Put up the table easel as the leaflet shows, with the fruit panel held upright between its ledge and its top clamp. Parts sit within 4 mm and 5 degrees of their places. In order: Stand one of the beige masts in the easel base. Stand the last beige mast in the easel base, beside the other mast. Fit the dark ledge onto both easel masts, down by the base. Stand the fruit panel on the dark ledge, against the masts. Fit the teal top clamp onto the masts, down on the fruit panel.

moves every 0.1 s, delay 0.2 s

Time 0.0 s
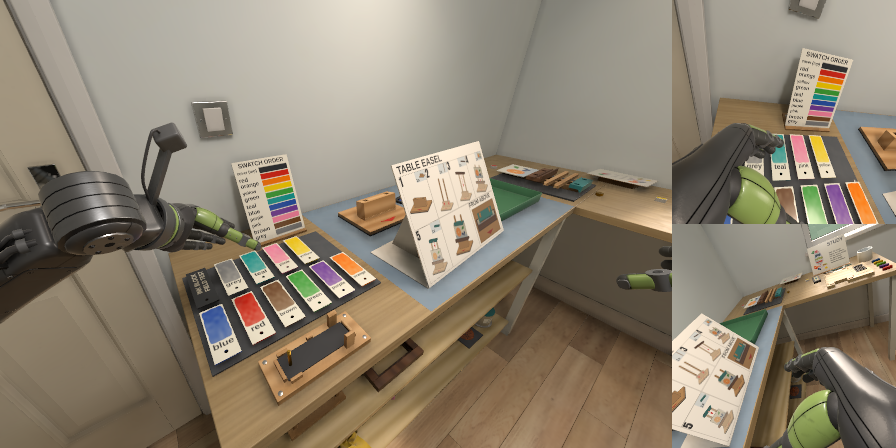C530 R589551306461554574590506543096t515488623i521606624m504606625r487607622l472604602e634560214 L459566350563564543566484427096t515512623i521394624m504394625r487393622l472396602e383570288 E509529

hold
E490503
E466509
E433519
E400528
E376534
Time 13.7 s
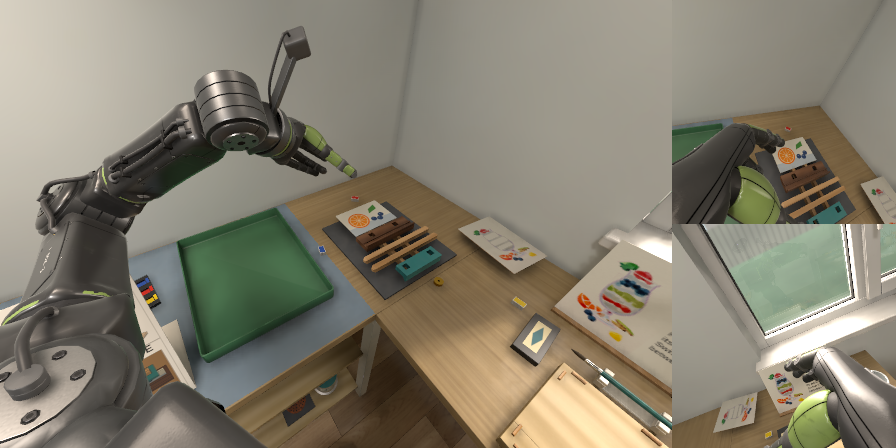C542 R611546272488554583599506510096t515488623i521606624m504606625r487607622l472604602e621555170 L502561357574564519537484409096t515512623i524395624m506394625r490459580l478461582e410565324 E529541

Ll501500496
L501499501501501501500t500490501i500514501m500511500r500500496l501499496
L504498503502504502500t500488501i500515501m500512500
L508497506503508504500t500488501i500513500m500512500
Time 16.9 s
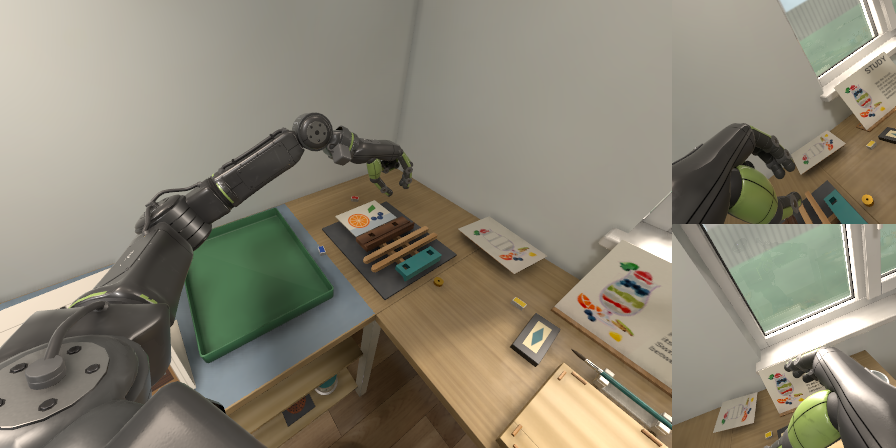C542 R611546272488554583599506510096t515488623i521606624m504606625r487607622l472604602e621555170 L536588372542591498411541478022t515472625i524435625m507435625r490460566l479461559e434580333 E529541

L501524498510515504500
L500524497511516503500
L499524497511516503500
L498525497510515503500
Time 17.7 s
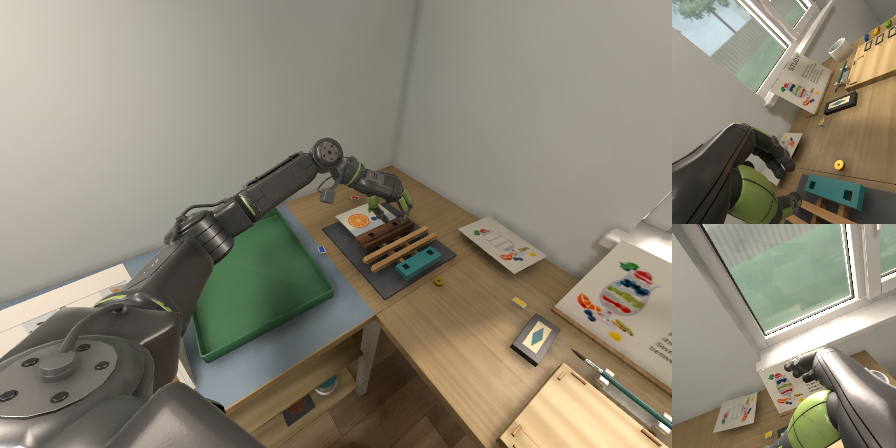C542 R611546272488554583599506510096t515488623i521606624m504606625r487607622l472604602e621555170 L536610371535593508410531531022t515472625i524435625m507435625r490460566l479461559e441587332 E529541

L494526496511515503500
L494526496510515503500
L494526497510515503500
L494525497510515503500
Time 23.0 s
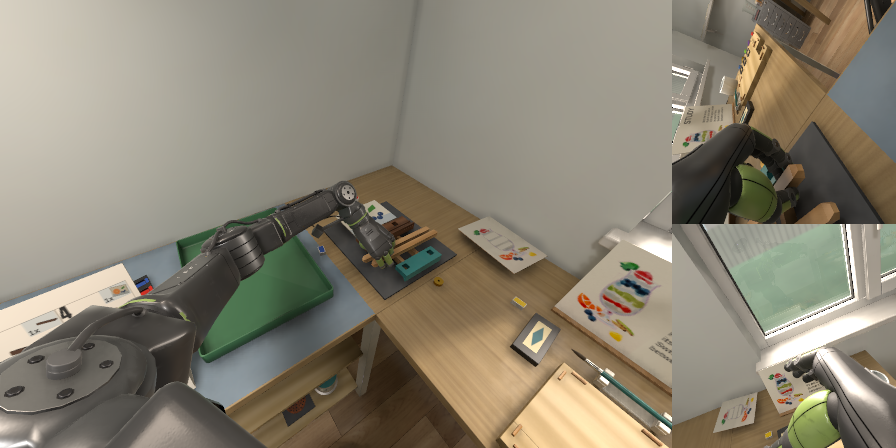C542 R611546272488554583599506510096t515488623i521606624m504606625r487607622l472604602e621555170 L533644370535591521447501585011t515466624i524440625m506440625r490460560l479460554e454593331 E529541

hold
L499497500r500499498l500499498
L499489499
L498482499501499499500
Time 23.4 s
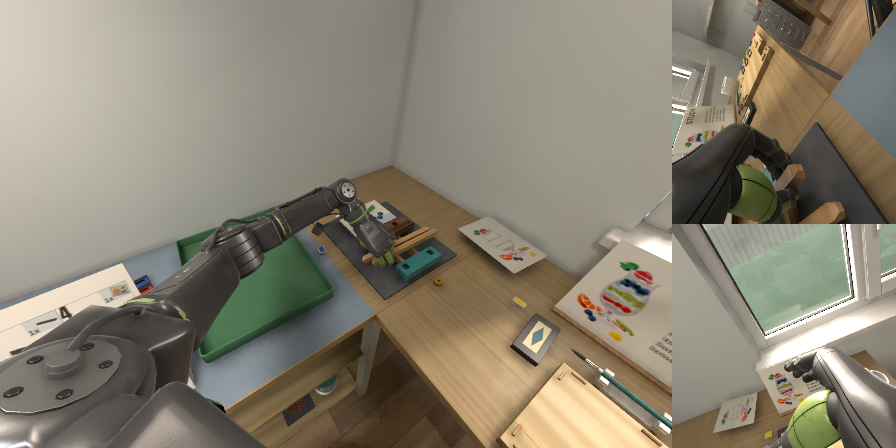C542 R611546272488554583599506510096t515488623i521606624m504606625r487607622l472604602e621555170 L533644370535591521447501585011t515466624i524440625m506440625r490460558l479460553e454593331 E529541

L498479499499497499500m499514493r500499499l500499499
L497481500496495498500
L495479502494492497500
L492477504492489497500t502475490r499498499
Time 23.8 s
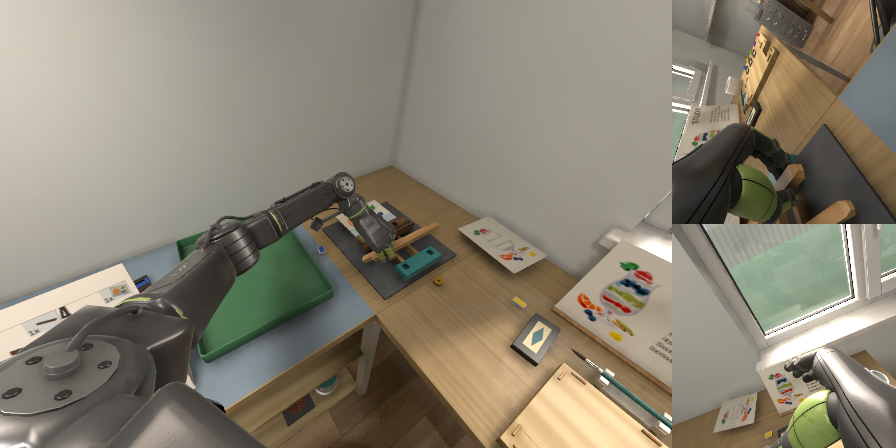C542 R611546272488554583599506510096t515488623i521606624m504606625r487607622l472604602e621555170 L533638370536591521445502583011t515466624i524440625m506440625r490459556l478458551e451591332 E529541

L488475507490487496500
L485474509489487496500
L482474511488487496500
L480474513487487496500
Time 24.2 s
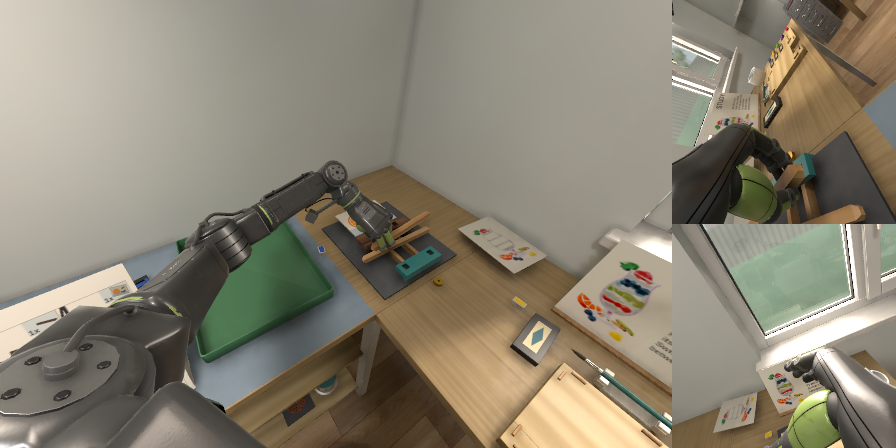C542 R611546272488554583599506510096t515488623i521606624m504606625r487607622l472604602e621555170 L529628372537592515432515572011t515466624i523440625m506440625r490457555l478458550e446590332 E529541

L478475513487487497500e487490502
L476475514487487497500e486489501
L475475514487487497500
L475475514487487497500
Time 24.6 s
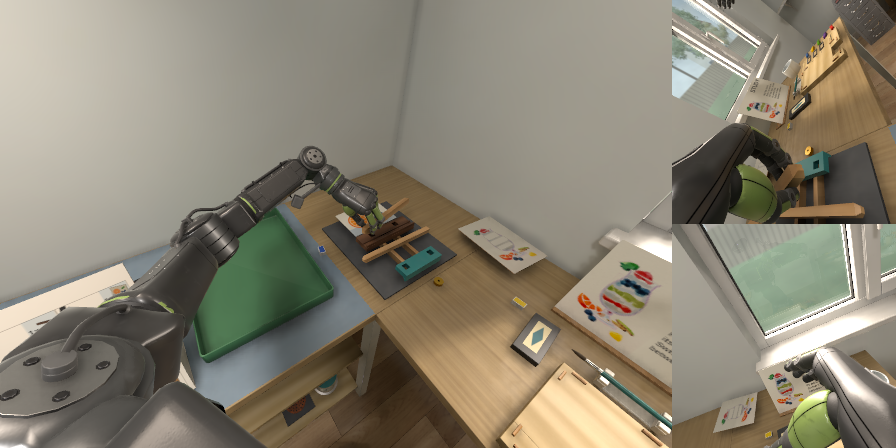C542 R611546272488554583599506510096t515488623i521606624m504606625r487607622l472604602e621555170 L521618378539592505421530553011t515466624i523440625m506440625r489457555l478458550e440586332 E529541

L474475514487487497500
L473475515487487497500
L473475515487487498500
L473475514487488498500
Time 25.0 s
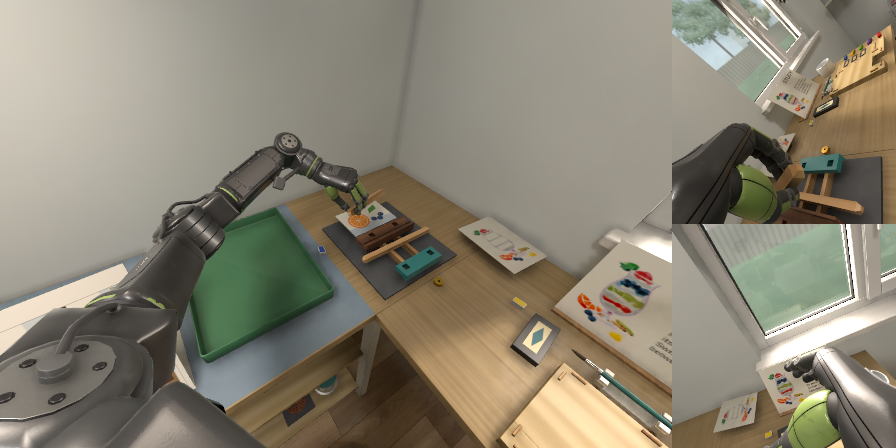C542 R611546272488554583599506510096t515488623i521606624m504606625r487607622l472604602e621555170 L511607384543590495414542529011t515466624i523440625m506440625r489457555l478458550e435582332 E529541

L472476514487487498500
L472476514487487498500
L472477513488487498500
L472477512488487498500
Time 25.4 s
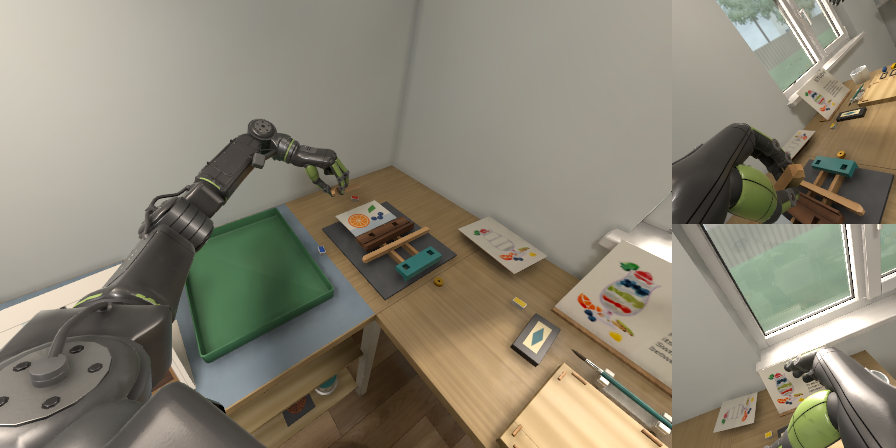C542 R611546272488554583599506510096t515488623i521606624m504606625r487607622l472604602e621555169 L499597390547587486412548503011t515466624i523440625m506440625r489457555l478458550e431578332 E529541

L472478512487487498500
L472479511487487498500e489486499
L472480511488486499500
L472480511488486499500t501476491
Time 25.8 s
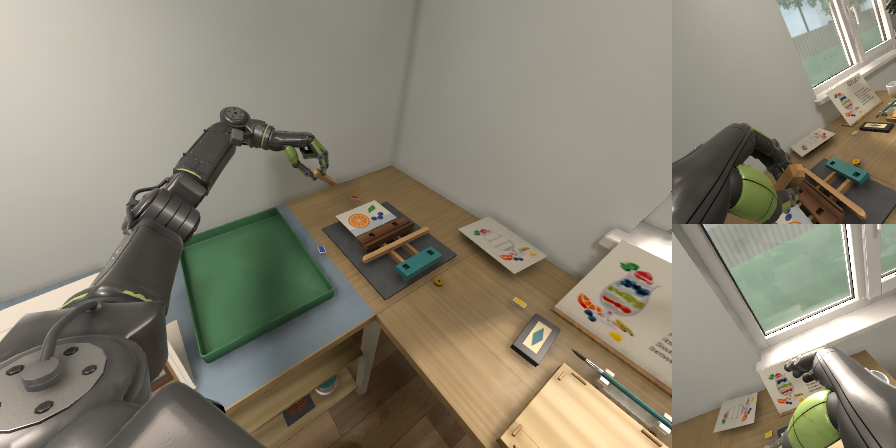C542 R611546272488554583599506510096t515488623i521606624m504606625r487607622l472604602e621555170 L487587397554581478416548474011t515466624i523440625m506440625r489457555l478458550e427573332 E529541

L473481510488486498500
L473483509488486498500
L473484508488486498500
L474485507488486498500
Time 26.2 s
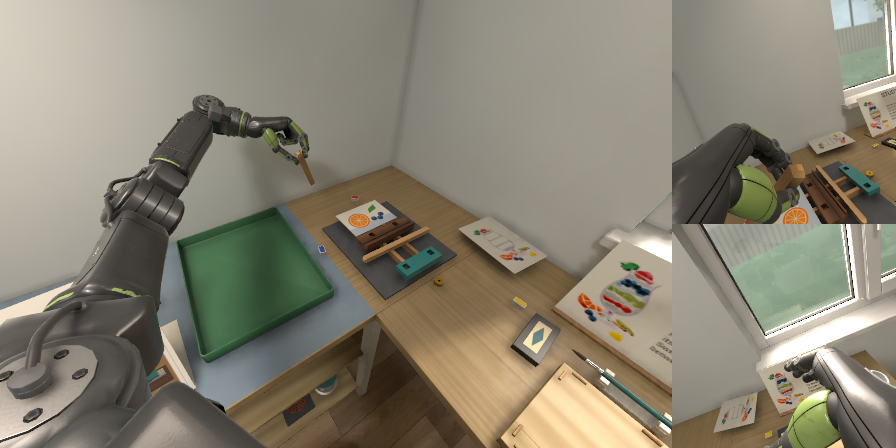C542 R611546272488554583599506510096t515488623i521606624m504606625r487607622l472604602e622555170 L475579402560576475425542448011t515466624i523440625m506441625r489457555l478458550e423569331 E529541

L474486506488486498500
L474487506489486498500
L475489505489486498500
L476491504488486497500
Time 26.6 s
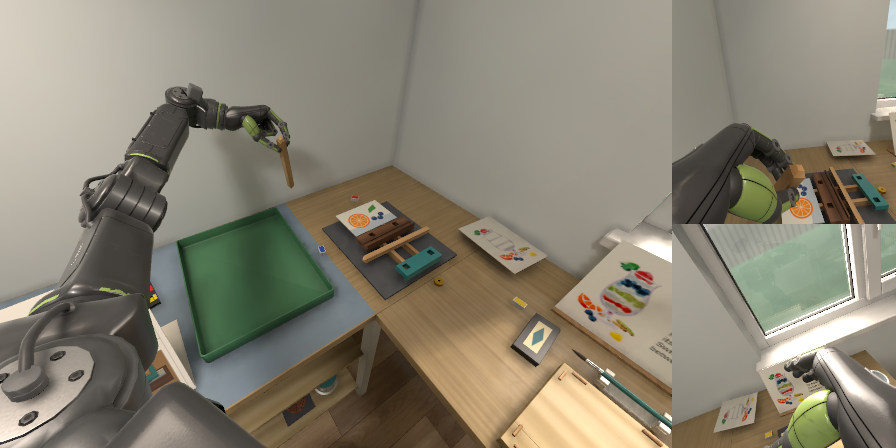C542 R611546272488554583599506510096t515488623i521606624m504606625r487607622l472604602e622555170 L465574405567570475438534430011t515466624i523441625m506441625r489457555l478458550e417566328 E529541

L476493503488486497500
L476495503489486497500
L476496502489486497500
L476498501489486497500
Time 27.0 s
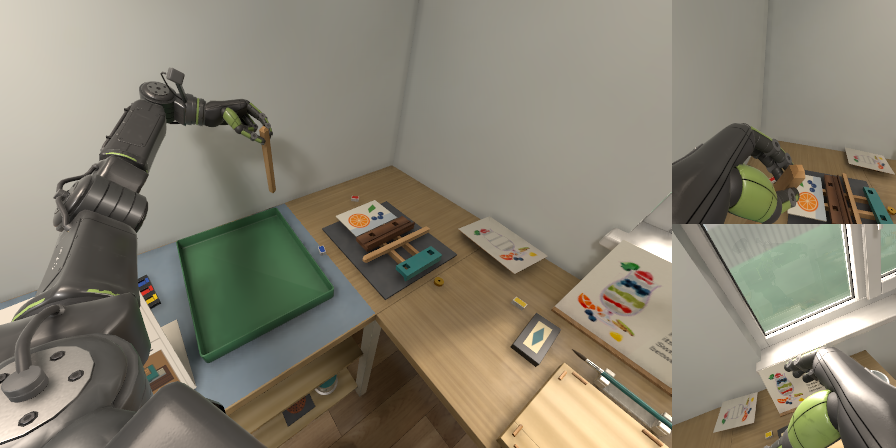C542 R611546272488554583599506510096t515488623i521606624m504606625r487607622l472604602e622555170 L455570407574564478455522413011t514466624i523441625m506441625r489457555l478458550e411565325 E529541

L477499500489486497500
L478501500489486496500
L478503499489485495500e480497483
L478504499489485495500
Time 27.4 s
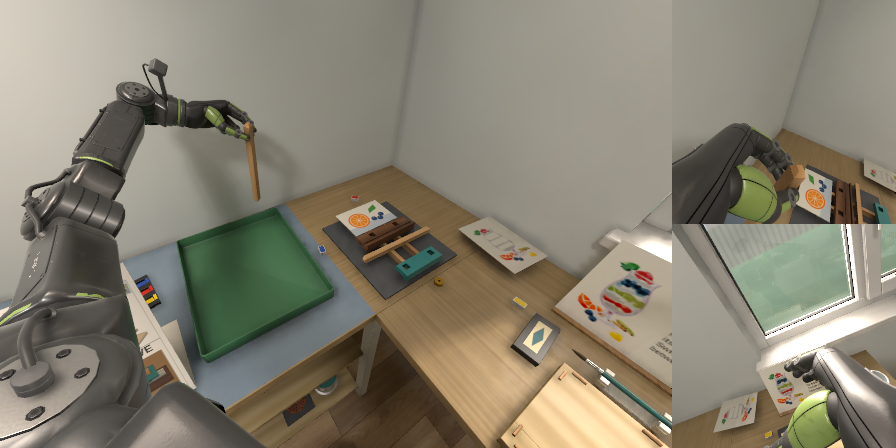C542 R611546272488554583599506510096t515488623i521606624m504606625r487607622l472604602e622556170 L444570409582556486478507403011t514466624i523441625m506441625r489457555l478458550e405565320 E529541

L477505498490486495500
L478506498490486494500
L480505498491487494500
L482505498493489495500
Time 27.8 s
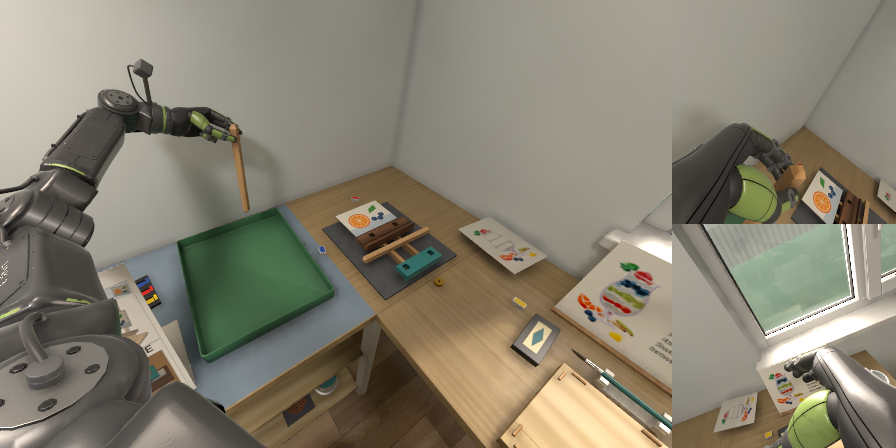C542 R611546272488554583599506510096t515488623i521606624m504606625r487607622l472604602e622555170 L436573410587549495497494400011t514466624i523441625m506441625r489457555l478458550e397564313 E529541

L487504498495492496500
L491502498497494497500
L496499499498497498500m499515493
L499499499
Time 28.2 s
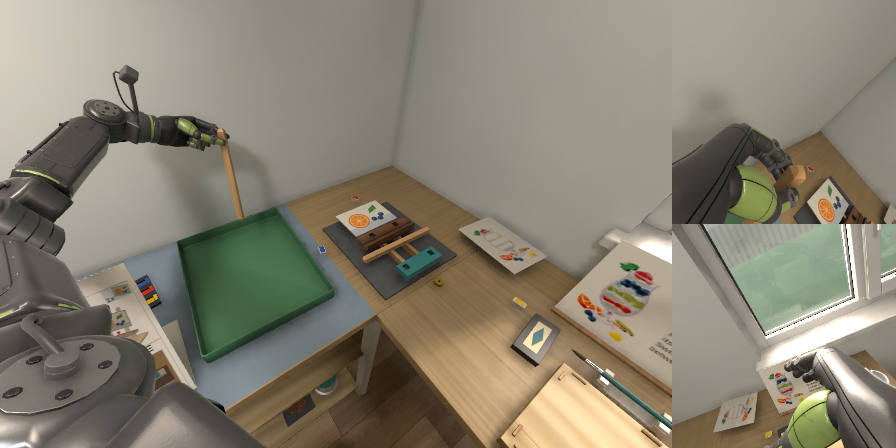C542 R611546272488554583599506510096t515488623i521606624m504606625r487607622l472604602e622555170 L429575410591542504512484402011t514466624i523441625m506441625r489457555l478458550e393563308 E529541

L501498499500500500500
hold
hold
hold
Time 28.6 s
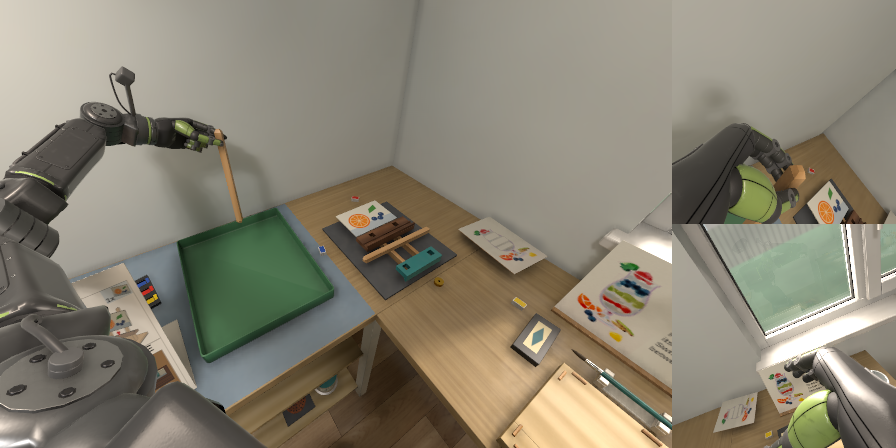C542 R611546272488554583599506510096t515488623i521606624m504606625r487607622l472604602e622555170 L428575410591542505513482402011t514466624i523441625m505441625r489457555l478458550e393563308 E529541

hold
L501498498
L502498498
hold
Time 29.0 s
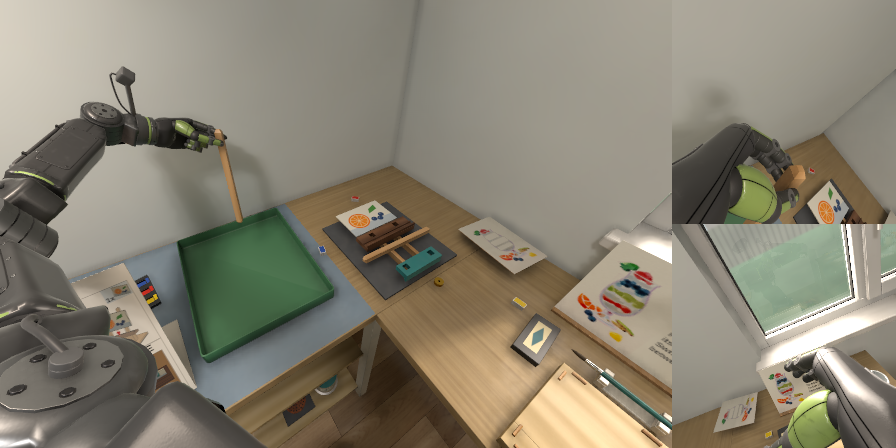C542 R611546272488554583599506510096t515488623i521606624m504606625r487607622l472604602e622555170 L428575410591542505513482402011t514466624i523441625m505441625r489457555l478458550e393563308 E529541

hold
hold
B499501504
B494504515
B488509531
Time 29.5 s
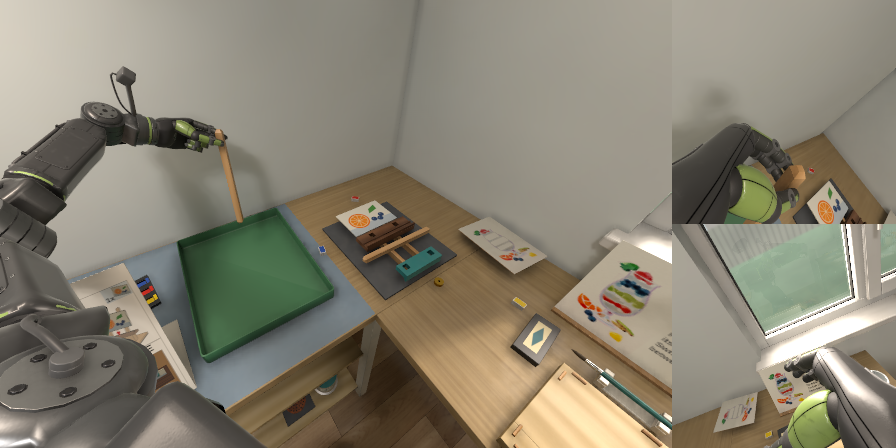C542 R611546272488554583599506510096t515488623i521606624m504606625r487607622l472604602e622555170 L428575410591542505513482402011t514466624i523441625m505441625r489457555l478458550e392563308 E529541

B482514546
B477517558
B473519567
B472520571
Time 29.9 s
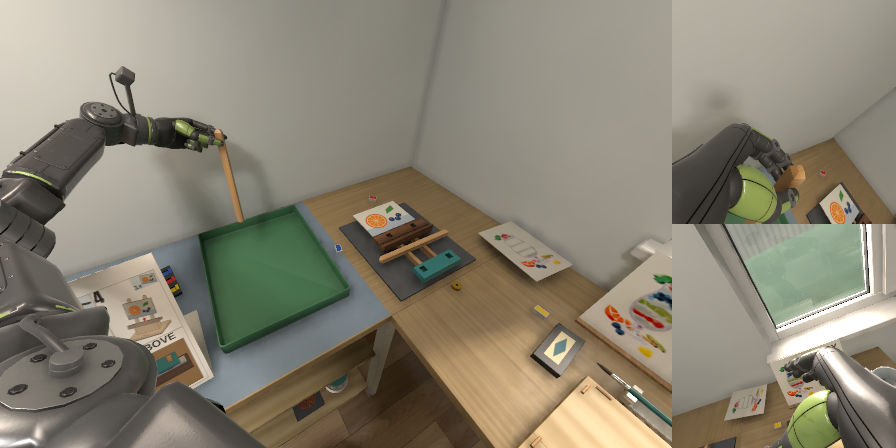C542 R610546272488554583599506510096t515488623i521606624m504606625r487607622l472604602e620555171 L428575409591542505513482402011t514466624i523441625m505441625r489457555l478458550e387562304 E529541

B472520570
B474519566
B477516558
B482513546
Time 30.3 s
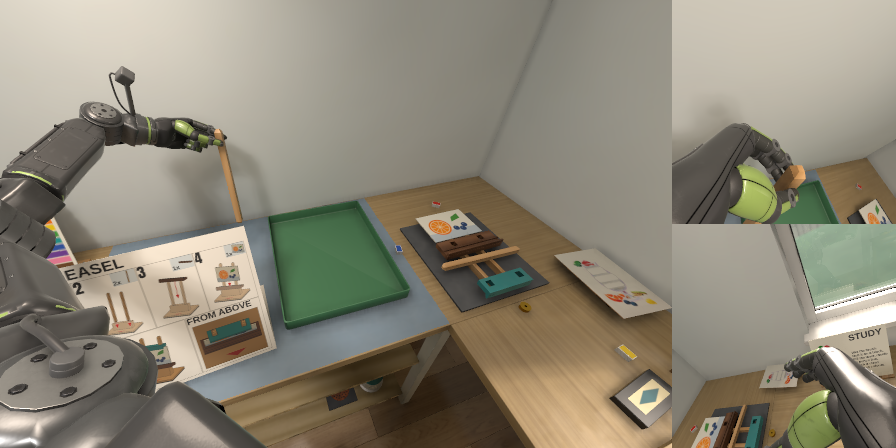C542 R611546272488554583599506510096t515488623i521606624m504606625r487607622l472604602e622555169 L429575409591542505513482402011t514466624i523441625m505441625r489457555l478458550e393562308 E529541

B488509531
B495504514
hold
hold
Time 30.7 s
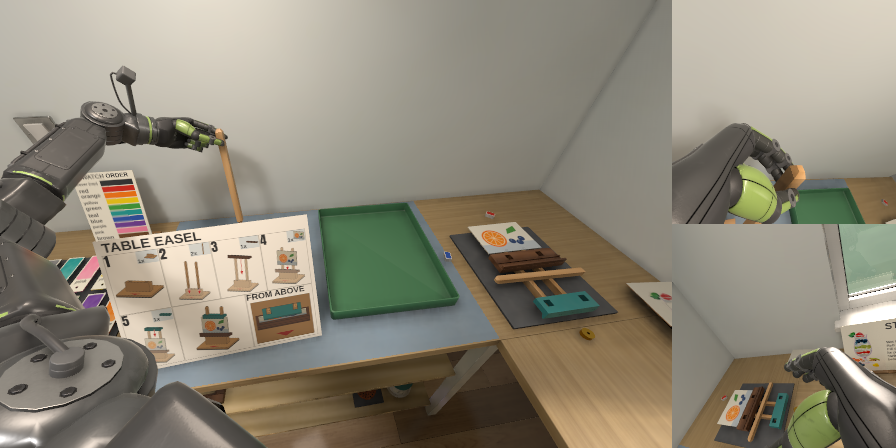C542 R611546272489554583599506510096t515488623i521606624m504606625r487607622l472604602e623555170 L429575410591541505513483402011t514466624i523441625m505441625r489457555l478458550e394562308 E529541

hold
hold
hold
hold
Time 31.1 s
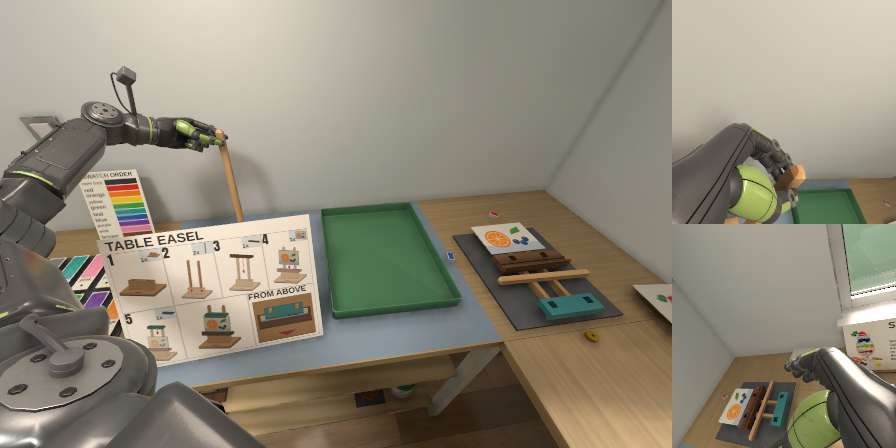C542 R611547272488554583599506510096t515488623i521606624m504606625r487607622l472604602e621555170 L428575409591542505513482402011t514466624i523441625m505441625r489457555l478458550e392563308 E529541

hold
Lt502476491m500515492
hold
L501499499
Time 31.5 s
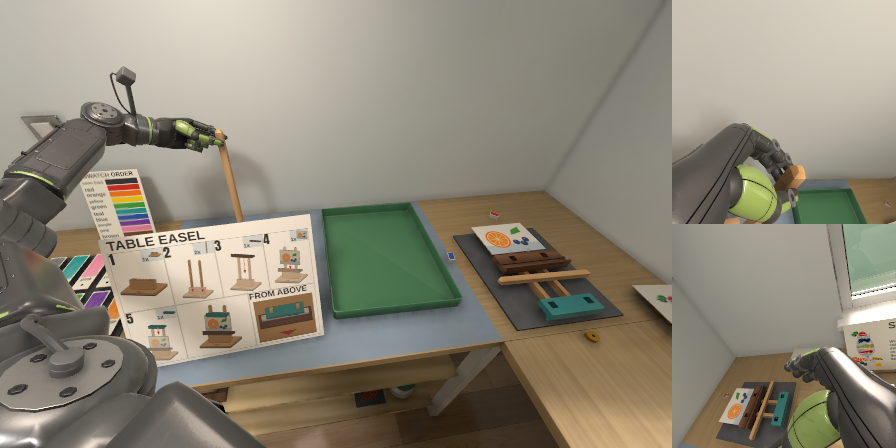C542 R611546272489554583599506510096t515488623i521606624m504606625r487607622l472604602e622555170 L428575410591542505513482402011t514466624i523441625m505441625r489457555l478458550e393563308 E529541

L501505498
L501512497500499500500
L501515497
L501513497500499500500
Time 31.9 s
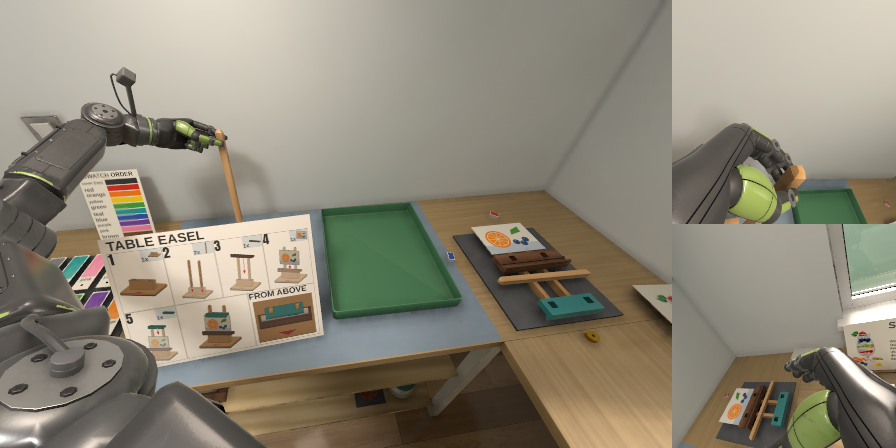C542 R611546272488554583599506510096t515488623i521606624m504606625r487607622l472604602e622555170 L428577409591542505513482402011t514466625i523441625m505441625r489457555l478458550e392562307 E529541

L501512497500499500500
L501512497
L501508497
hold
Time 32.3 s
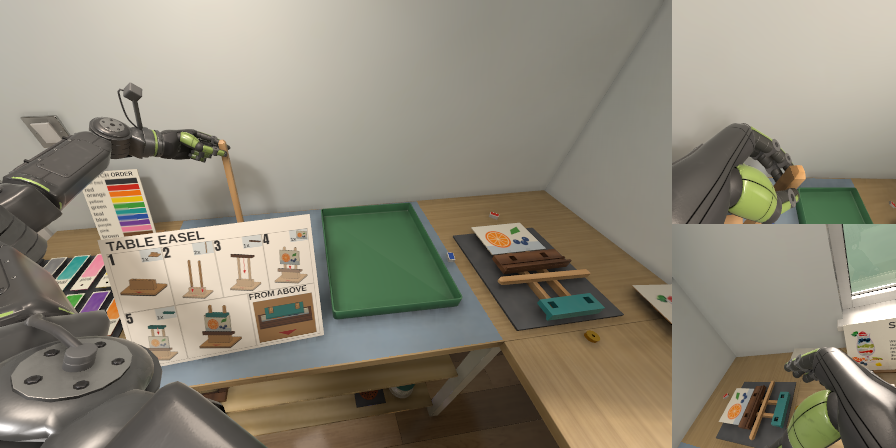C542 R611546272488554583599506510096t515488623i521606624m504606625r487607622l472604602e622555170 L429583409591542506515482403011t514466625i523441625m505441625r489457555l478458550e391562305 E529541

L500499499
hold
hold
L501502498
L500508497501501499500
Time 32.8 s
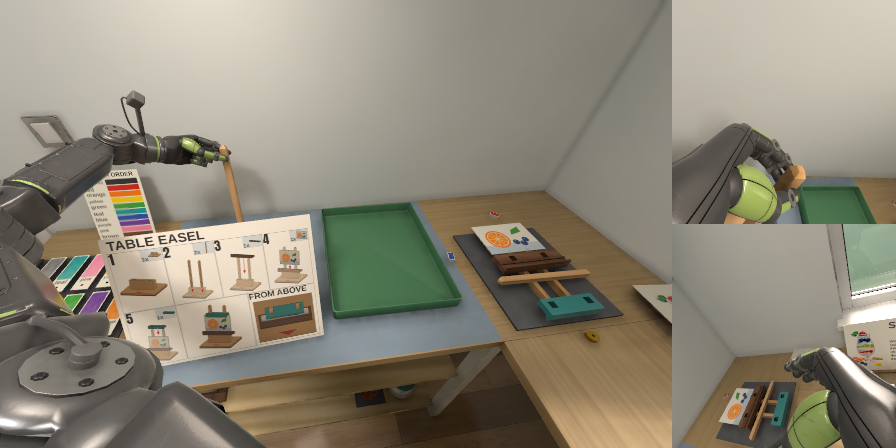C542 R611546272488554583599506510096t515488623i521606624m504606625r487607622l472604602e622555170 L428585408591542506515482403011t514466625i523441625m505441625r489457555l478458550e391562305 E529541

L500514496
L500518496
L501518496
L501516496
